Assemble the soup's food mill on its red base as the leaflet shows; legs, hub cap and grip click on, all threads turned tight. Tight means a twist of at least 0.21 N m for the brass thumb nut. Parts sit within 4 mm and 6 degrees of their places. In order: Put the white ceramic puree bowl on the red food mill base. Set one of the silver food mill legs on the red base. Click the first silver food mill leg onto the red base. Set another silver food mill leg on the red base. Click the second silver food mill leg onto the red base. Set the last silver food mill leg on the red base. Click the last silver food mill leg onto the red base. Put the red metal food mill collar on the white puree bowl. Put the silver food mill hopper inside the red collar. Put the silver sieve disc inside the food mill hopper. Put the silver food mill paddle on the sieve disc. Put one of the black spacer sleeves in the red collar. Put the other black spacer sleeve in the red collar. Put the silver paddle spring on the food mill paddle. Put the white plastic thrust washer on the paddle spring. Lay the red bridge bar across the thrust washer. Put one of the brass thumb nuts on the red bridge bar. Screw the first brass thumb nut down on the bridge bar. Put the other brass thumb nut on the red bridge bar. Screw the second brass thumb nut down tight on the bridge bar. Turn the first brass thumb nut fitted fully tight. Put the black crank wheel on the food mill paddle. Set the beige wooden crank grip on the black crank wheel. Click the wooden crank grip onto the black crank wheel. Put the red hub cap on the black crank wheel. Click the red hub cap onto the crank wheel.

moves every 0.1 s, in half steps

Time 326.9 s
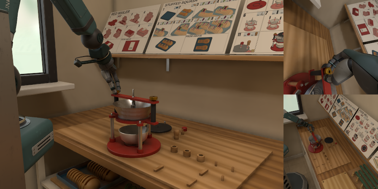C510 R474540490532595497511500599020t514527624i524563625m506561625e423434403

Rt503524492m500489495
Rt503525492i498487495
hold
R501500498499502502500t503526491i498486495m499488495
R503500499501512509500
R507498499502522516500t503527491
R507498499503526519500t504529490i497485495m500487494
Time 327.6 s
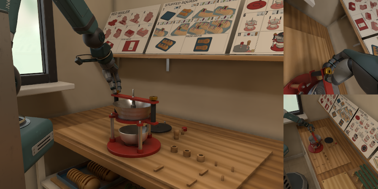C510 R474540490524597495521500598020t513527624i525563625m506561625e424434403

R507500499505526519500t505532488i496483494m499485493
R508500497505528519500t507532487m499485493
R508500497506528518500
R509500495506526518500
R509500495506526516500
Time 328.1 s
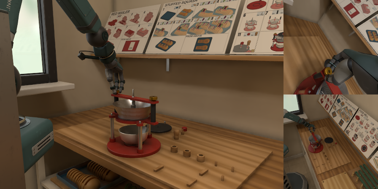C510 R474540490506600497545500589018t510528624i524561625m506561625e425434404

R507500494508528516500
R506500496508528516500t511531488i497485494
R506500496509526515500
R506500496512526514500
R504500495512528514500
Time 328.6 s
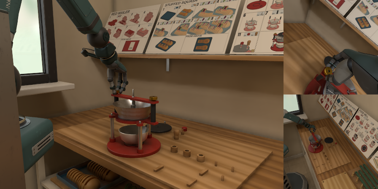C510 R475540490492599508566500575016t507529623i524561625m506561625e425434403

R505502493512528514500t515530488m500485493
R505502493514528514500
R503502493514526514500t518530488i497484493m499484492
R502502494508516508500
hold
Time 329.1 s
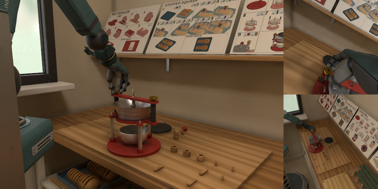C510 R475540490485597520579500562018t510529623i525561625m506563625e424434402

hold
R503502497499502502500t516531487m499481491
Rt513524492i497488495m499486494
Rt504508498i499496498m500495498
Rt499499500i500501500m500501500
Rt499497500i500503500m500503500
Rt500495500i500504500m500506500
Rt503494500i500508500m500509500
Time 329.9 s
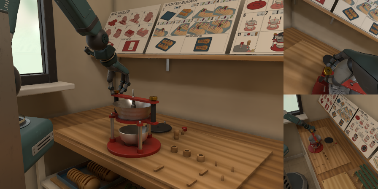C510 R475540489484597520579500561025t510526624i525565625m506566625e425434402

Rt504496500i499507500m500506500
R500500500i499504500
Rt502501501m500499500
Rt502501501i499500500m500499500
hold
hold
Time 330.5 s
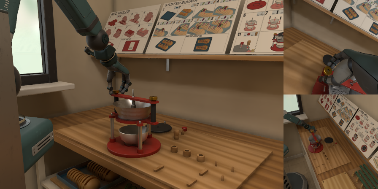C510 R475540489484597520579500561033t515522625i524571625m506571625e425434402

R500482500m500501500
R501466498
R508462490498498495500
R522468479495494491500
R542478461488488482500
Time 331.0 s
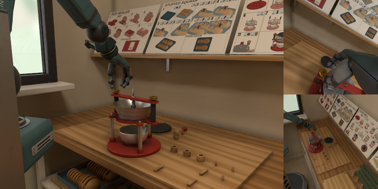C510 R477533487487598518578499563034t515523625i524571625m506572625e422433397

R557488446482480475500
R570494432477478471500
R578494427476476470500
R580492423474476469500
R580494423473476471500
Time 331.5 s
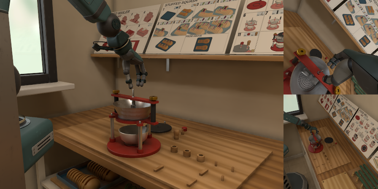C510 R496530469512599497562495578034t515523625i524571625m506572625e421433394

R570500432474480474500
R558508444478484480500
R537520463486490488500
R519526480492494494500
R508518490
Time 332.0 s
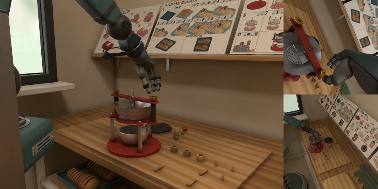C510 R509534456528595484550500586034t515523625i524571625m506572625e425433395

R503506497
hold
hold
R501510498
R501522498
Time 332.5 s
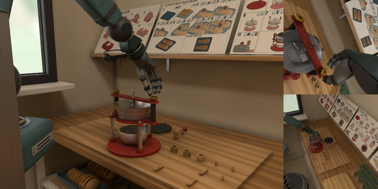C510 R510535456528595483550500586034t515523625i524571625m506572625e426433395

R500524500
R500522500
R500512500
hold
R500500500
Rt500506500i500496500m500495500
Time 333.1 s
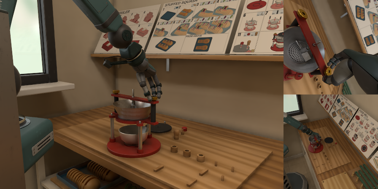C510 R510540456528595483551500586034t515523625i524571625m506572625e428434397

hold
Rt500506500i500496500m500495500
Rt500500499i500496501m500495500
Ri500496500m500495500
Ri500495500m500495500
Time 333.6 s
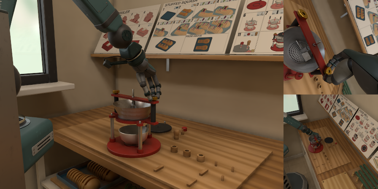C510 R510540456528595483551500586024t515525624i524565626m506564626e428434397

Ri500494500m500500499
Rt500500501
Rt500506499i500497499m500496499
Rt502519495i499492497m499489497
Rt503530489i498487494m499485494
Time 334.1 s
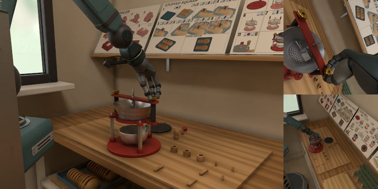C510 R510539456528595483551500586021t515526624i524562626m506562625e428434397

Rt503532488i497485494m499484493
Rt502532488i497483494m499483493
R500500500500500500500
hold
Ri497483493m500484492
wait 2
R501500498503506503500
R503500497509518510500
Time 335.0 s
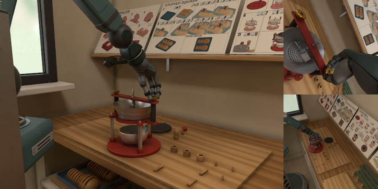C510 R510539456526595484554499584019t516527624i523561625m507561625e428434397

R506500496511526515500
R506500496512526518500
R507500494513528516500i498485494
R508500492514528514500
R507500494514528512500
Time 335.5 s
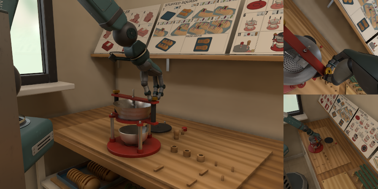C510 R510540456510599491571499570019t514527624i524560625m507562625e429434398

R505500493514528512500
R505500493514528512500
R503502493515526511500
R504502491515526511500
R503502493515528511500
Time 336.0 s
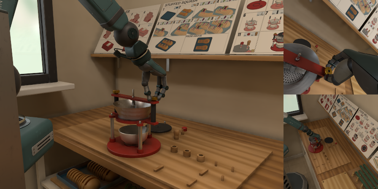C510 R511540455498600505587500548018t512528624i525560625m507562625e430434397

R503502493518528510500t507531488m499483492
R503502493518528508500
R501502492518528508500
R501502492519528506500t510531488
R501502492516522504500
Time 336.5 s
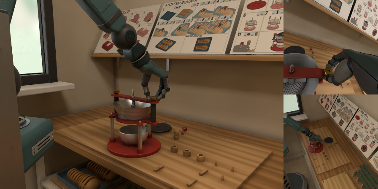C510 R511540455495597523597499526018t511528624i525561625m508562625e429434396

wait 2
R501500498500500500500t512531488m497482492
hold
R501500498
hold
R500500500500500500500t513531488i496484494
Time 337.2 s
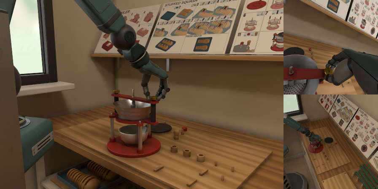C510 R511540455495597524597499524018t511528624i525561625m507561625e428434396

hold
hold
hold
R501500498t513530489i496485494m498483492
R502500496t506515496i498493498m499492497
R502502494502504501500t499500500i501500500m501500500
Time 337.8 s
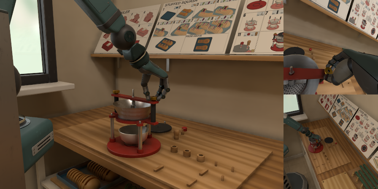C510 R511540455495597524597499525019t513527624i524561626m506562625e428434396

Rt499498500i501502500m501503500
R502502494501504503500t499496500i500504500m501504500
R502502496t501493500i500509500m500508500
Rt502494500i499509499m500508500
Rt502499500i499506499m500505500
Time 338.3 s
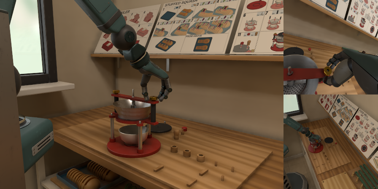C510 R511540454494597524597500522035t513520624i525571625m507571625e429434396

Ri499502500
R500500500t501502500i499499500
hold
Ri500499500
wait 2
R499500502497494497500
R499500502492486494500
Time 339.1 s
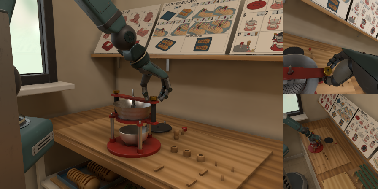C510 R511540454495597523597499526034t515522624i524571625m507571625e429434396

R498500504488480493500
R498498504487478490500
R498498504485476489500
R498500504485476489500
R498500506485476489500
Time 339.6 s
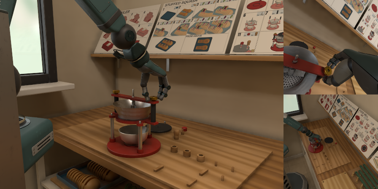C510 R511540455501600509589495546034t515522624i524571625m507571625e429434396

R498500506485476489500
R496500505485476489500
R496500505485476489500
R497500503485476489500
R497500503485476489500
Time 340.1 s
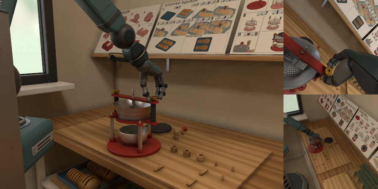C510 R510540455511599496575495566034t515522624i524571625m507571625e429434397

R497500503486476488500
R498500504488476488500
R496500505487476490500
R496500505485476489500
R497500503487478490500
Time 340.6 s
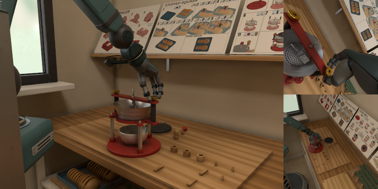C510 R510540456524596486557498582034t515522624i524571625m507571625e428434397

R497500503489480491500
R499500502492486492500
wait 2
Ri500499500m500499500
Rt501504500i500495500m500496500
hold
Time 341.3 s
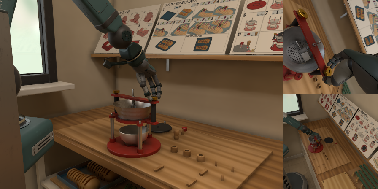C510 R510540456529594484550499586031t515523624i524569625m507570625e428434397

Rt500504500i500495500m500495500
Rt500499500i500495500m500495500
Ri500495500m500495500
Ri500495500m500495500
Ri500495500m499500500
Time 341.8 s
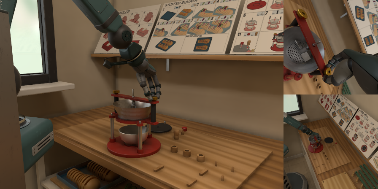C510 R510540456529594484550499586024t515523624i524562626m507563625e428434397

Rt501507499i499497499m499497499
Rt502520495i498491496m499492496
Rt503531490i497486494m499486494
Rt502523493i498488496m500489496
Ri498487496
R500500500
Rt502524492i498486495m499488495
Rt502527490i498485494m499487494
Rt503530488i497483493m499486493
R501500498502506505500t503531488m500486493
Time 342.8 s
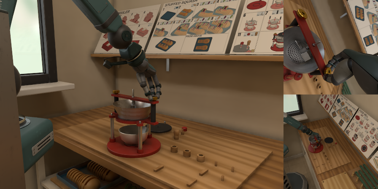C510 R510540456529594484551499586019t515527624i524561625m506561625e428434397

R503500499507518514500
R505500498510524517500
R506498496513526516500
R506498496514528514500
R507500494514526514500
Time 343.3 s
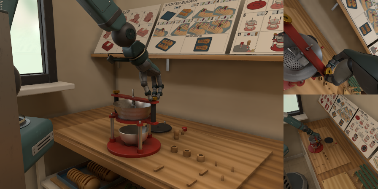C510 R510540456514598488566499575018t512527624i524560625m507562625e429434398

R507500494512526514500
R507500494514526512500t509531488i497485494m498484493
R506500492515528511500
R506500492515528511500
R506500492515526511500t511531488
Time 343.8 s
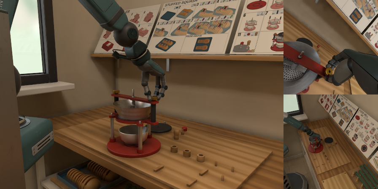C510 R510540456501600499582499557018t510528623i524559625m506562625e430434397

R506500492516526509500
R504500491517528507500
R504500491518528508500t513531488
R501502492518528508500
R501502492519528506500
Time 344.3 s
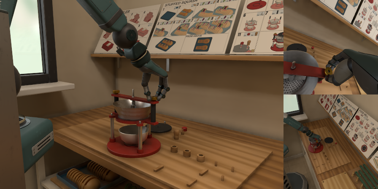C510 R511540455495599516594499534018t509528623i524560625m507562625e429434396

R501502492513520505500t515531488i497484493m499484492
R502502496506510502500
R501502498
hold
Rt515529489m499486494
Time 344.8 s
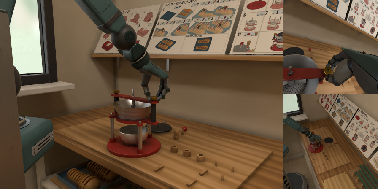C510 R511540455494597524597500523017t510529623i525561625m507560624e429434396

Rt508514496i498491497m499493497
Rt499500500i500501500m499500500
Rt500498500i500502500m500502500
Rt500496500i500504500m501504500
Rt503493500i500509500m501508500
Rt505493501i499509500m500509501
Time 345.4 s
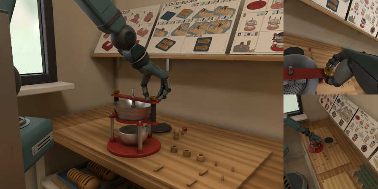C510 R511540455494597524597500523026t510524623i525566626m507565624e429434396

Rt505497501i499505500m499508501
Rt503501501i499501500m499503501
Rm499500500
Rt501501500m500499500
hold
Rt501500500
hold
R499500502496494498500
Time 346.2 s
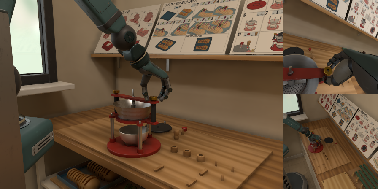C510 R511540455494597524597500524034t515522624i524571626m506571625e429434396

R499500502492486494500
R498500504489482491500
R498498504487478490500
R498498504485476489500
R498500504485476489500
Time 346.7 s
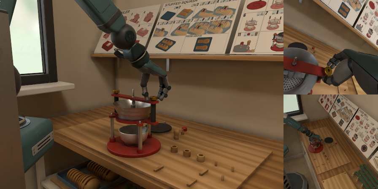C510 R511540455500599511590496543034t515522624i524571626m506571625e429434396

R498500504485476489500
R498500506485476489500
R496500505487476490500
R497500503485476489500
R497500503485476489500
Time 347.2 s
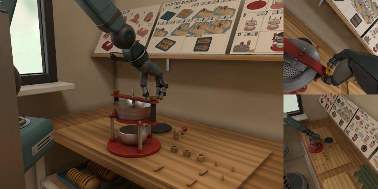C510 R510540455508600499579494561034t515522624i524571626m506571625e429434397

R497500503487476490500
R498500504487476490500
R498500504485476489500
R497500503485476489500
R496500505488476488500
